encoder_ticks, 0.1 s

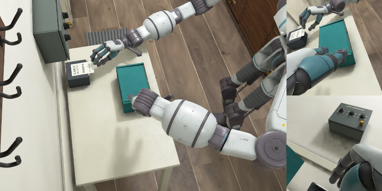R joints 48 24 -41 75 20 14 16, 878 -41 89, 74 47 -48, 40 25 88, 22, tips 21 36 154, 30 79 155, 6 79 154. L joints 78 63 -65 99 92 -73 -31, 645 343 170, -19 19 -96, -42 87 26, 57, tips 88 -108 106, 46 -178 119, 8 -194 121. Torso joints 509. Base. Camera 713 953 1331, -4 -53 -85, -100 6 1
2590,2323,1577,2905,2280,2205,2230,22,21,36,154,30,79,155,6,79,154,2938,2761,1312,3171,3090,1217,1690,57,88,-108,106,46,-178,119,8,-194,121,509,0,0,2048

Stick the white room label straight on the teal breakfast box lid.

2602,2316,1570,2887,2279,2210,2233,22,21,36,154,30,79,155,6,79,154,2938,2760,1311,3170,3090,1217,1691,58,88,-109,107,47,-181,114,8,-194,121,509,0,0,2048
